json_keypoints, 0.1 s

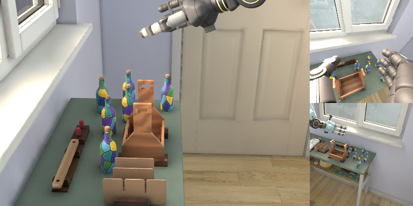R 653 -231 376, 83 -36 -42, -37 -93 4, 118, tips 0 -74 176, 30 67 178, 0 67 178, -30 67 178. Base. Camera 605 906 670, 5 -90 -42, -100 -5 1
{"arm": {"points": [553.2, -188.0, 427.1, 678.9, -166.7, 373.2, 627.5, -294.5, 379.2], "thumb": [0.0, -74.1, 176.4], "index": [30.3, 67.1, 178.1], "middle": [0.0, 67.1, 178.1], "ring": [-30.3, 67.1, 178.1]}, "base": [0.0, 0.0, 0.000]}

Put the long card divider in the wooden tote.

{"arm": {"points": [566.0, -172.1, 421.4, 683.2, -152.8, 358.7, 642.6, -266.3, 364.0], "thumb": [0.0, -66.1, 175.4], "index": [30.3, 56.1, 178.1], "middle": [0.0, 56.1, 178.1], "ring": [-30.3, 56.1, 178.1]}, "base": [0.1, 0.0, 0.000]}
